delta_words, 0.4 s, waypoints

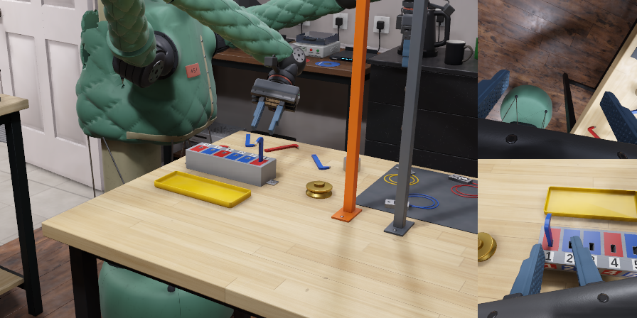R 60 467 1493, -32 61 -72, -94 -13 31, 32. L 466 354 1752, 0 100 0, -41 0 -91, 110. Camera 588, 0 35 94, 100 0 0

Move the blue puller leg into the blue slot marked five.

R right 10 down 33 near 19 tipnear 10 cw 13 tipright 3 L near 1 tipaway 0
